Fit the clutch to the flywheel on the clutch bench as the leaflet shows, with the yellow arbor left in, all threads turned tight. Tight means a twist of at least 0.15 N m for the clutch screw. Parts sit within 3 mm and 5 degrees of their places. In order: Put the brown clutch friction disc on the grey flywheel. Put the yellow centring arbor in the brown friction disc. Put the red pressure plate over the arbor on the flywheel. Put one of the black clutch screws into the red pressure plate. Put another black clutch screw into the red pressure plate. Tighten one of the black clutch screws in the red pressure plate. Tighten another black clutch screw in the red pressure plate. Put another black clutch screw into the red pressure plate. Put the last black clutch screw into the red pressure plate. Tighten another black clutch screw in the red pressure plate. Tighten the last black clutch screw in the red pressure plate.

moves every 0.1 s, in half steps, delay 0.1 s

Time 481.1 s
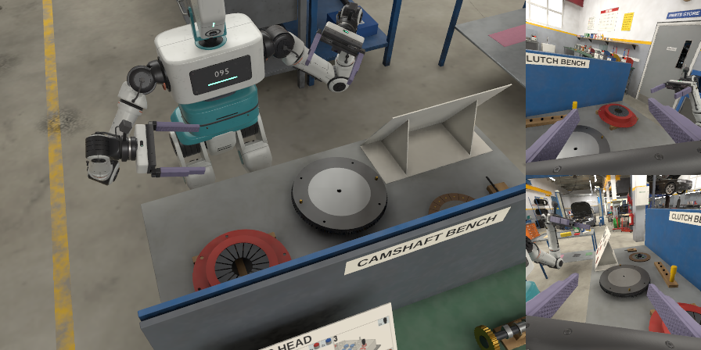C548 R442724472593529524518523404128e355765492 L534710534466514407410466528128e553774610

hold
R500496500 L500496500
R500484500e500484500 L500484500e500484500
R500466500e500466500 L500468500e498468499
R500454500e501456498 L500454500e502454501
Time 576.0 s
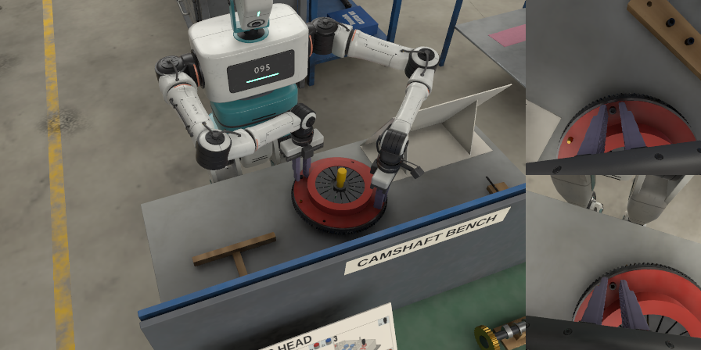C548 R513788498500600500584500555022e454706454 L573788469500600500458500409022e603708537

R500500500500392500500 L500500500500390500500
R500500500500392500500 L500500500500390500500
R500500500500400500478 L499502502502396501478
R500498500500438500500 L500500500502436501500
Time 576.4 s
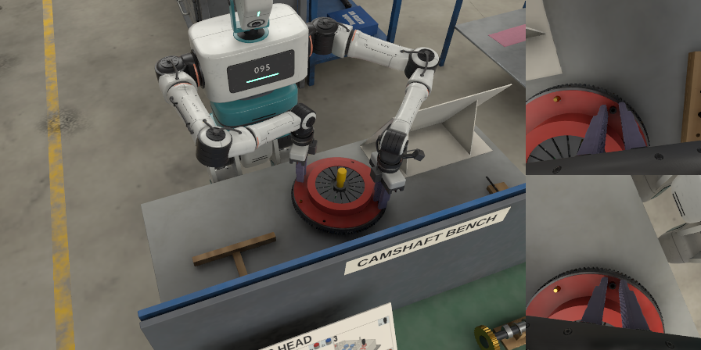C548 R513788498500600500518500598022e455704454 L573788469500600500538500408022e603708537

R500500500500478500500 L500500500500478500500
R500500500
hold
hold
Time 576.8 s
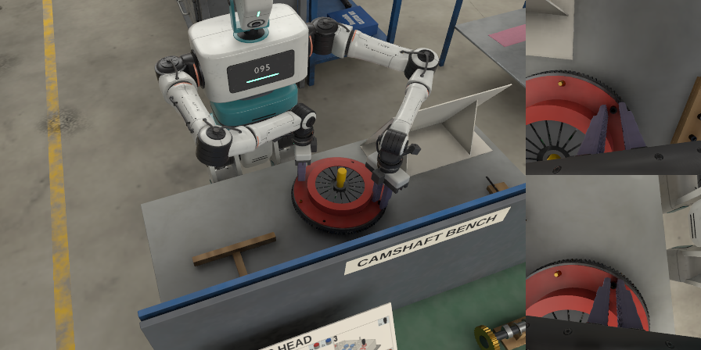C548 R513788498500600500499500600011e455703454 L573788469500600500555500417022e603709537

hold
hold
R499500502500508500500 L500500500500508500500
R499500502500546500500 L500500500500548500500
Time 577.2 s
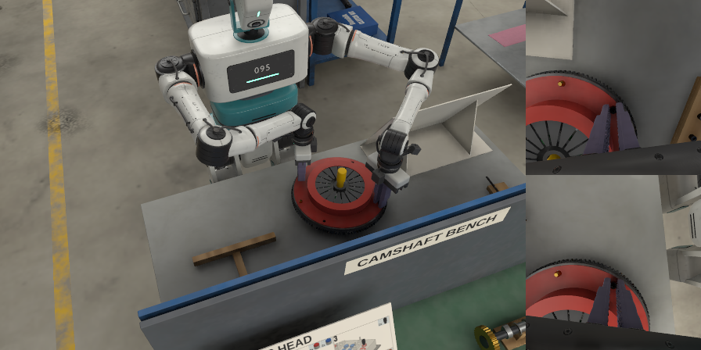C548 R513788498500600500500500600011e455703454 L573788469500600500555500416012e603709537

R501500502500586500500 L500500500500590500500e501490498
R501500502502606501500 L500500500500608500500
R501500502502610501500 L500500500500612500500
R501500504500610500500 L500500500500612500500
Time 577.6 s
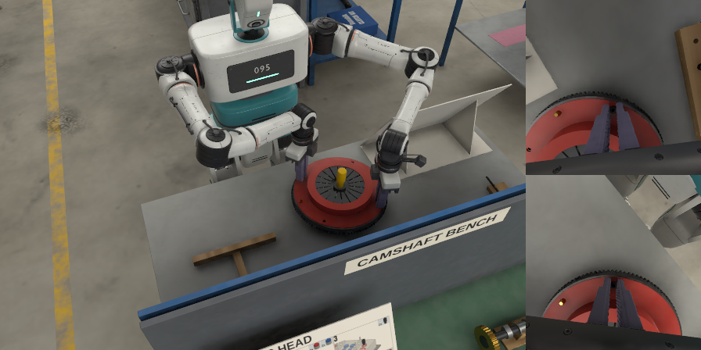C548 R513788498499600500560500580011e455704454 L573788470500600500491500400012e603708537

R501500504501610498500 L501500498500612500500
R501500504501610498500 L501500498500612500500
R501500504502610499500 L501500498500612500500e499492496
R501500504502610499500 L499500498500612500500
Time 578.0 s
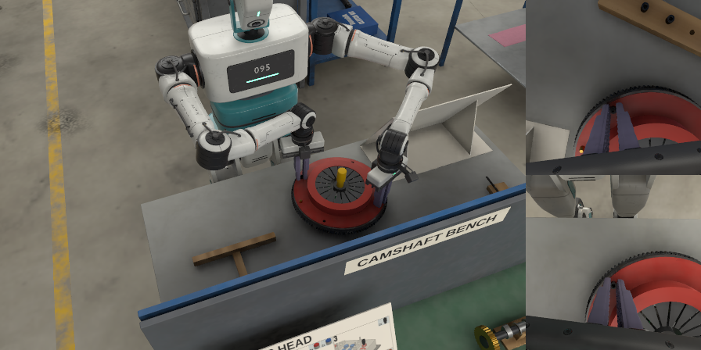C548 R513788498500600499599500510011e454707454 L573788470500600500419500441012e603708537

R501500502502610499500 L499500498500612500500
R501500502502612501500 L499500498499612502500
R500500500502612501500 L499500498499612502500
R498500499500610500500 L498500499500612500500e499492496
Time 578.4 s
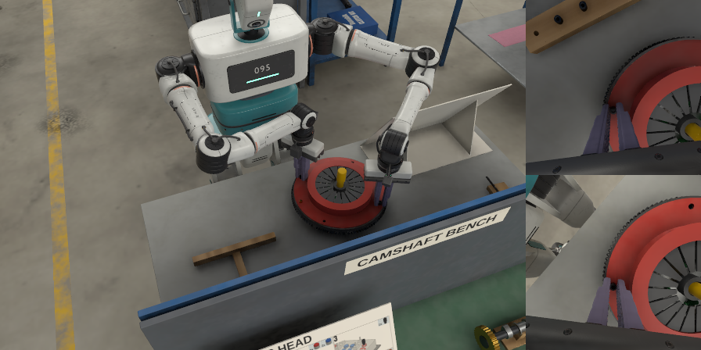C548 R513788499500600501574500433012e454710454 L573788469500600500402500522012e603706537

R498500499500610500500 L498500499498612499500
R498500501499610502500 L500500500500614500500
R499500502501610502500 L499500502500614500500
R499500502502608501500e493528504 L500500500500614500500
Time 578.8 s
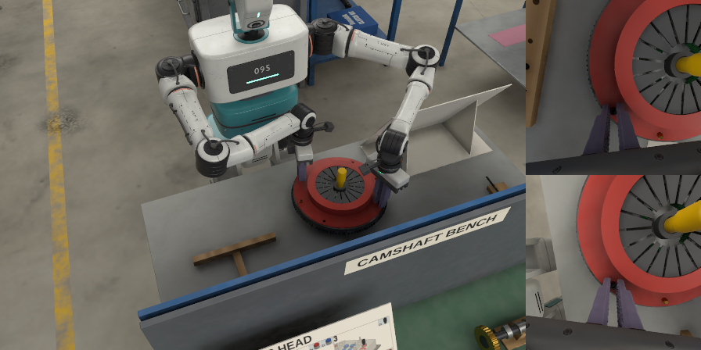C548 R513788498500600500501500400012e453714454 L573788469500600500452500588013e603705536

R499500502500610500500 L500500500500612500500
R499500502500610500500 L500500500500612500500
R501500502500608500500 L501500498500612500500
R501500502500608500500 L501500498500612500500
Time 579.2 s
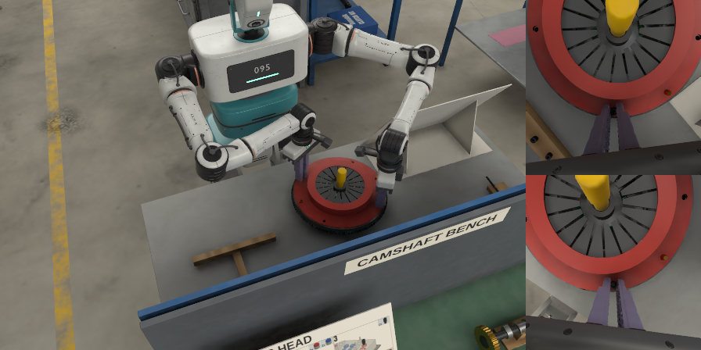C548 R513788498500600500427500432012e452719455 L573788470500600500535500594012e603705537

R501500502500602500500 L501500498500606500500e499490496
R502500501501564498500 L499500498500566500500
R502500501501524498500 L498500499500524500500
L498500499
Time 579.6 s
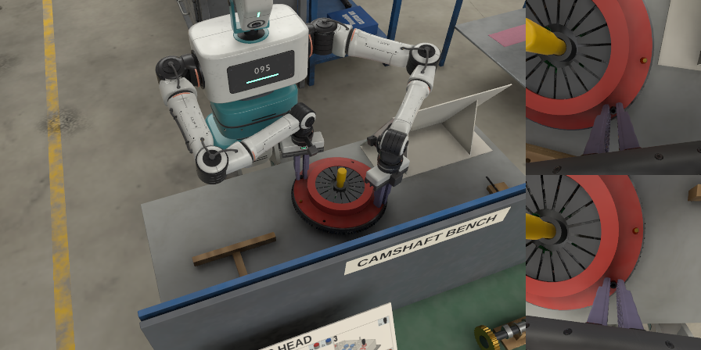C548 R513788498500600500401500484012e451724456 L573788469500600500582500557012e603704536

hold
R502500501500506500500
R502500501500540500500
R502500501500570500500
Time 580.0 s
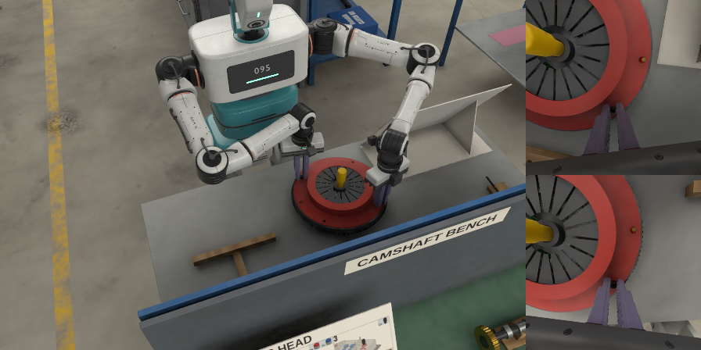C548 R513788498500600500400500491012e451724456 L573788469500600500583500556012e603704536

R500500500500552500500
R500500500500520500500
hold
hold
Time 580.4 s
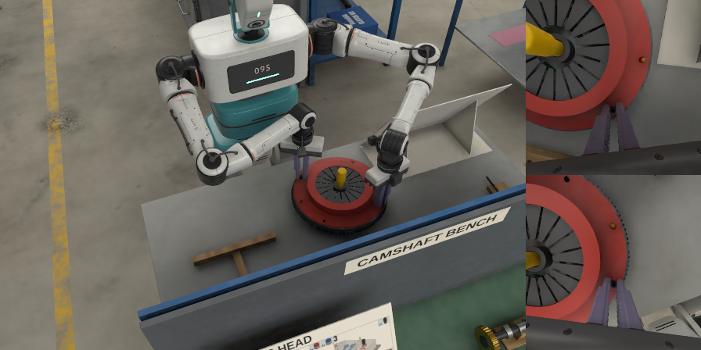C548 R513788498500600500402500521011e451726457 L573788469500600500583500556012e603704536

R500500500500540500500
R500500500500576500500
R501500498500556500500
hold
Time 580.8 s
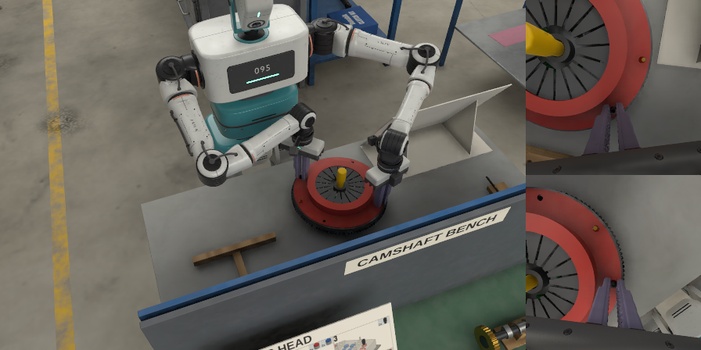C548 R513788498500600500414500551012e450729458 L573788469500600500583500556012e603704536

hold
hold
hold
R498500499500500500510 L498500499500500500510
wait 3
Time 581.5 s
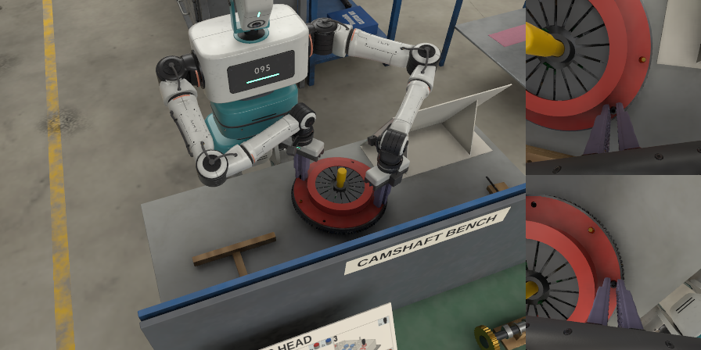C548 R513788498500600500416500554013e450729458 L573788469500600500583500556013e603704536

R500498500 L500498500
R502486501 L502482501
R500470500 L503462497
R500454500 L505446481496504501500
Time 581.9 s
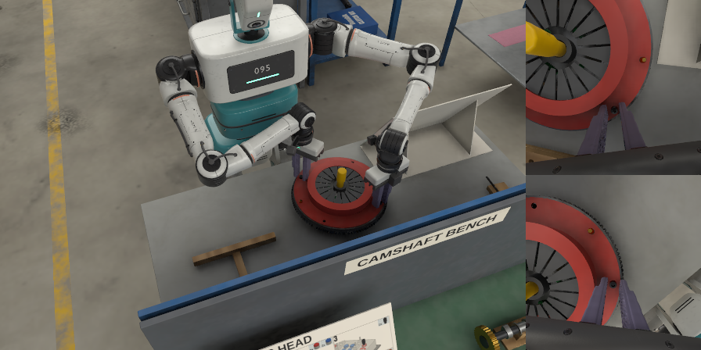C548 R513787498500600500416500554022e450729458 L573786469500600500583500556022e603703536

R500446500 L511440460492510500504
R500454500e510462493 L522458431486520498500
R500468500e507456490 L529482406481532495506
R500484500e502472492 L534498395477534492500
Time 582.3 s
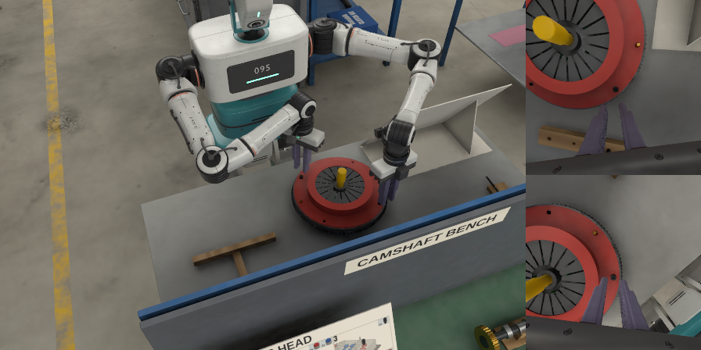C548 R513776498500600500416500554022e452723456 L575775460500600494587503549026e602699534

L532502393476534491503
L532502393476534491500
L533508397476532489500
L525530418480526490500
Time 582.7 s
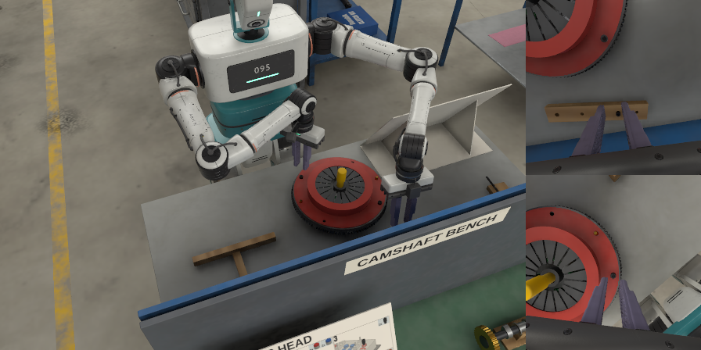C548 R513774498500600500416500554022e453719455 L582775437502597477597504524031e598701526

L519550441486518492500
L511552470
L503540490
L501522498496500499500
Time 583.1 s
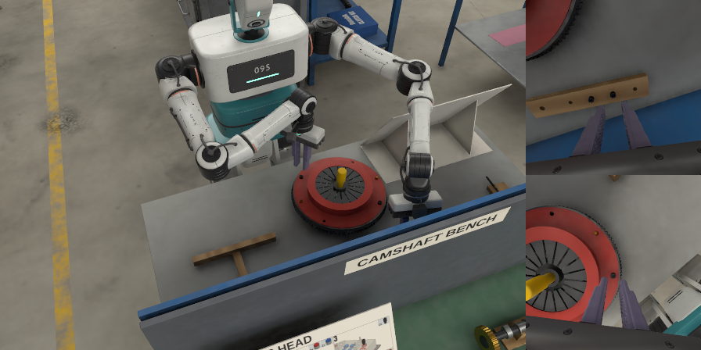C548 R513774498500600500416500554022e453719455 L586783424503594467599501510031e593707520

hold
hold
hold
L502516501
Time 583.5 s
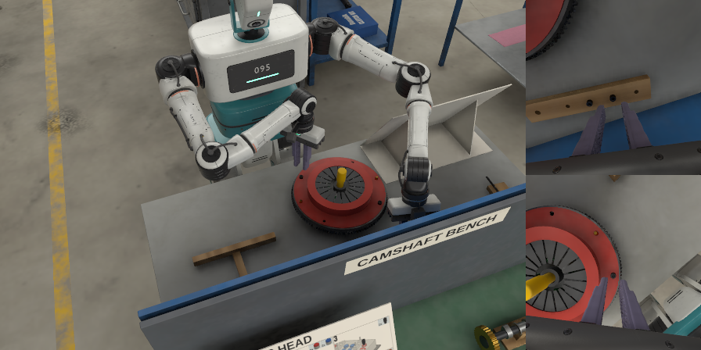C548 R513774498500600500416500554022e453719455 L586786424503594466600500510031e593708520

L502532501
L501538502
L500532500
L500518500
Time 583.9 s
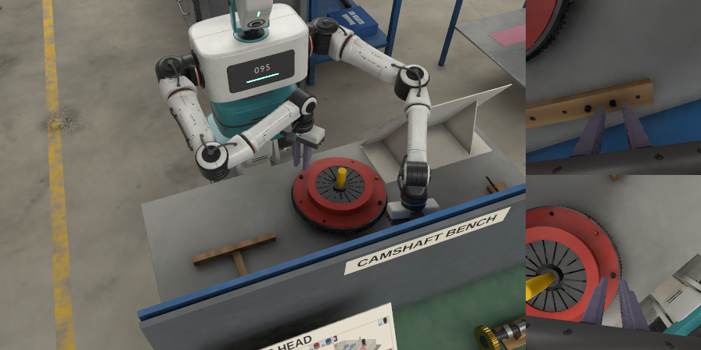C548 R513774498500600500416500554022e453719455 L586792424503594466600500510031e592711520

hold
hold
L502500501500500500469
hold
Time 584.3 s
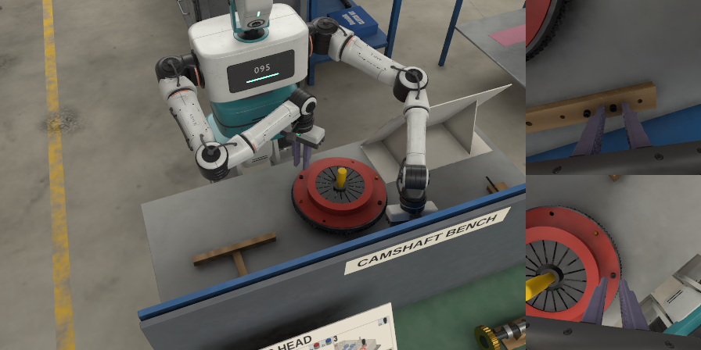C548 R513774498500600500416500554022e452719455 L586794424503594466600500510031e592712519

hold
hold
hold
hold
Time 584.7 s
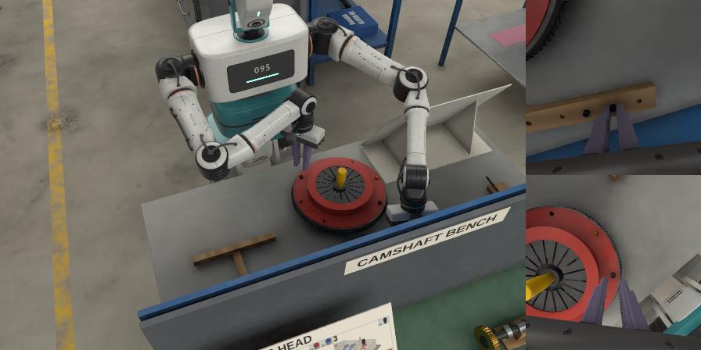C548 R513774498500600500416500554022e453719455 L587794424503594466599500510011e592712519

hold
hold
R493486488498484499500 L500484500
R486470475496464499500e483456481 L497464503502498501500
R476452460496442501500e472432473 L489444516504490501500
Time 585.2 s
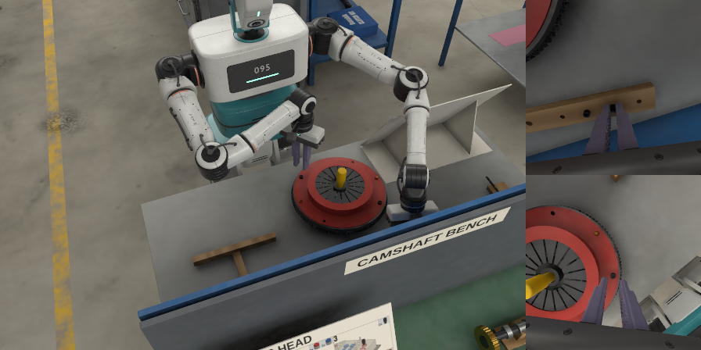C548 R512773497500600500413500550022e452718455 L587793424503594466599500510011e592711520

R469438448493424502500e462416473 L477434531503480503500
R464432438491412502500e447414473 L464440552507468506500
R458432434491406504500 L455452570510456509500e520466526
R456438427492402506500e433436485 L450458579510452507500e516464523
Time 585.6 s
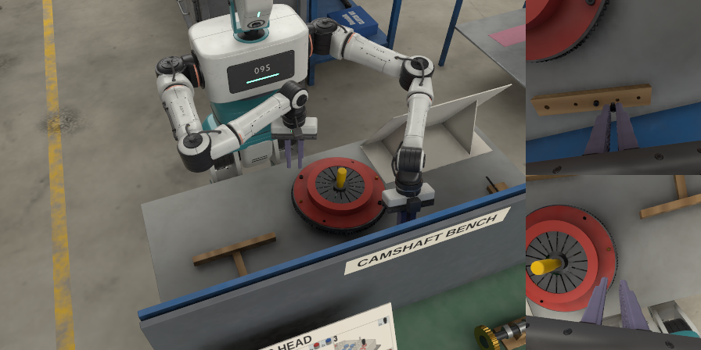C548 R506760486501600495400501498022e443701449 L582780431506595469597502525011e596705524

R455448423491402510500e429446488 L448458581511450505500
R452458420489400509500 L446460580509450505500
R451466417488400511500 L447458578509450505500
R448474412488402513500 L441460575509446505500
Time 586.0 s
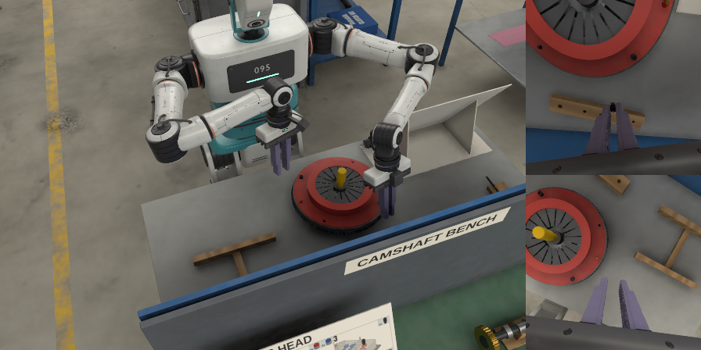C548 R496748470502599489428494431022e427691446 L571770448512597478581503559011e599698528

R447482410488402513500 L435462569508444502500
R445492408489404516500 L426466562506444500500
R445498409489406518500 L418468554507442498500
R445504409486406519500 L411474543507442498500e455476439
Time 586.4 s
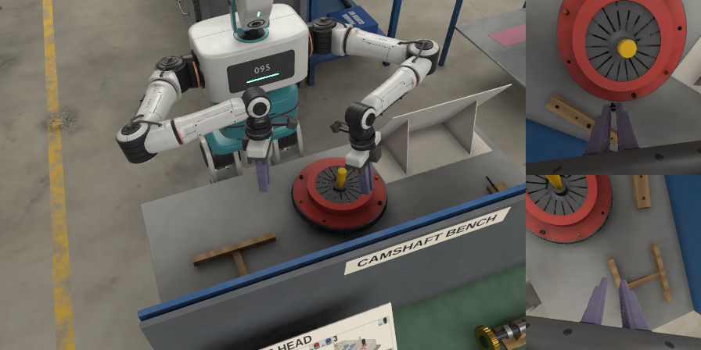C548 R484744450503598482494483402022e409691446 L557762464518598489550501587011e597694526

R445506408486404519500 L405480533505444495500
R445508408488406521500 L403484520504444495500
R445512409487406523500 L400490509502446494500e414466428
R447516410487408525500 L399494503500448492500e408464435
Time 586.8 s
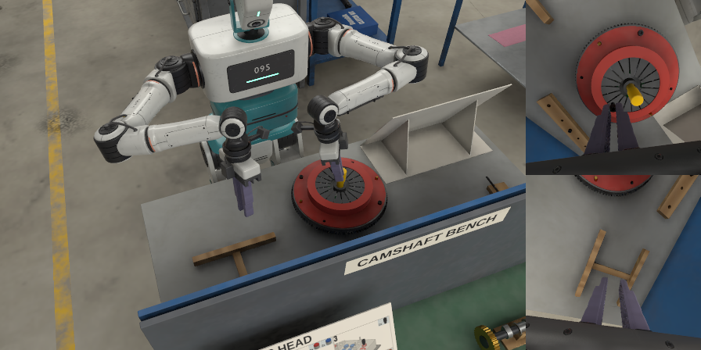C548 R471745430504597476562479425022e395693450 L537757471524597501509497600011e585689511

R446516412487410525500 L401494499498450491500e402466443
R451518417487416525500 L407496497498454491500e401470453
R455518425487424523500 L418496495498458491500e410482464
R466514445491442518500 L438498497498468493500
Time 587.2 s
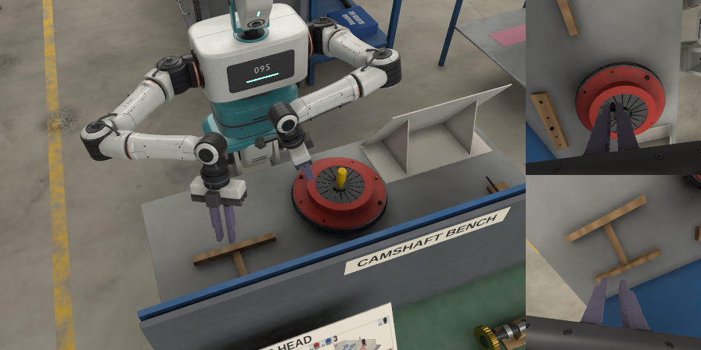C548 R459749411504595470598490483022e385695453 L515755472529595511471497596011e563681498

R479510465494462513500 L461500499499480496500
R490504483496480507500 L482500499
L494500500498498499500
L500500500
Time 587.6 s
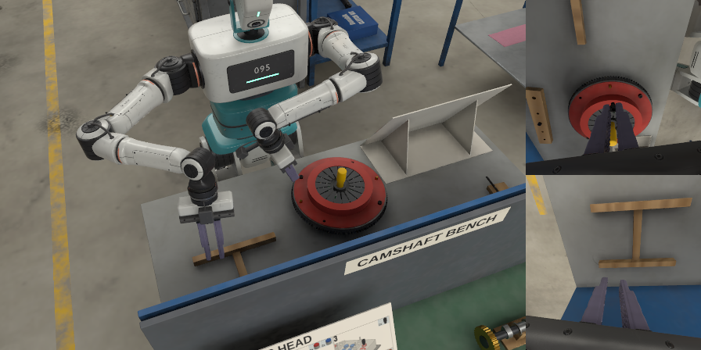C548 R454751402505594467599500515022e382696455 L506755471531594516455499589011e552681494

R502500501
hold
hold
R500500500 B499500503
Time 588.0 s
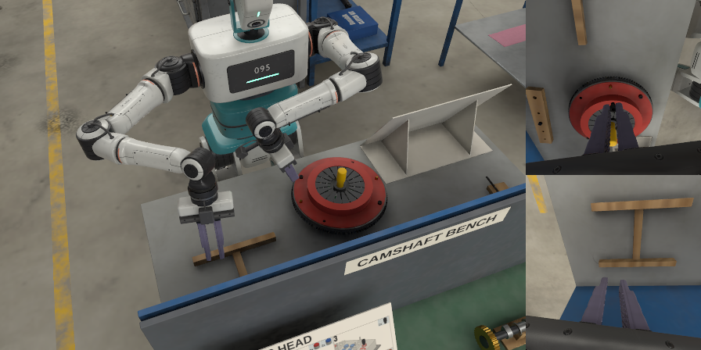C548 R454751402505594467599500515022e382696455 L506755471531594515455500589011e552681494

B497500512
B495500524
B493500536
R504500501 L502500501 B491500547
